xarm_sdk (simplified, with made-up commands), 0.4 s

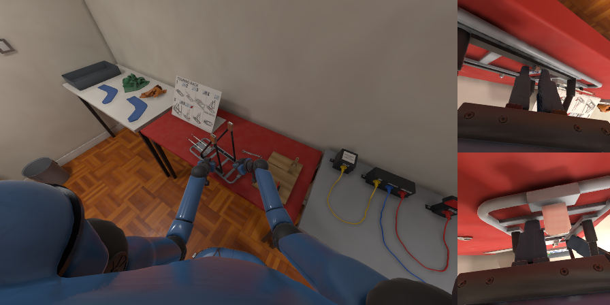R 615 59 24, 38 59 -71, -84 55 0, 0. L 612 208 35, 74 -1 -67, 0 100 0, 16. Base. Camera 102 12 805, 61 10 -78, 17 -99 0
right.set_servo_cartesian([615.1, 58.8, 24.3, 179.9, 44.7, -123.2])
right.set_gripper_position(0)
left.set_servo_cartesian([612.2, 207.6, 35.1, -179.7, 48.1, 179.9])
left.set_gripper_position(144)
base.move(0.0, 0.0, 0.0)

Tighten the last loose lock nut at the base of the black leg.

right.set_servo_cartesian([615.0, 59.3, 17.1, 179.6, 44.1, -123.4])
right.set_gripper_position(4)
left.set_servo_cartesian([613.6, 207.8, 34.0, -179.8, 48.1, 183.0])
left.set_gripper_position(0)
